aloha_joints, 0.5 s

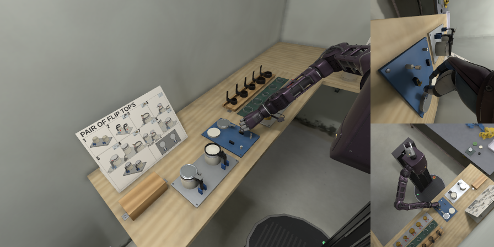R joints 59 61 -105 109 -2 -11 13, 453 -161 855, 64 -3 -77, 5 100 0, 9, tips 13 24 105, 13 55 106, 5 36 63, -8 34 55, -18 33 50. Torso joints 738. Base. Camera 150 488 1512, 56 -51 -65, -74 -66 -12
[1.034, 1.070, -1.831, 1.896, -0.041, -0.194, 0.235, 0.12, 0.013, 0.024, 0.105, 0.013, 0.055, 0.106, 0.005, 0.036, 0.063, -0.008, 0.034, 0.055, -0.018, 0.033, 0.050, 0.738, 0.000, 0.000, 0.000]

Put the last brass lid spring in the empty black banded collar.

[1.022, 1.071, -1.822, 1.887, -0.048, -0.187, 0.237, 0.11, 0.013, 0.024, 0.105, 0.013, 0.055, 0.106, 0.005, 0.036, 0.063, -0.008, 0.034, 0.055, -0.018, 0.033, 0.050, 0.738, 0.000, 0.000, 0.000]
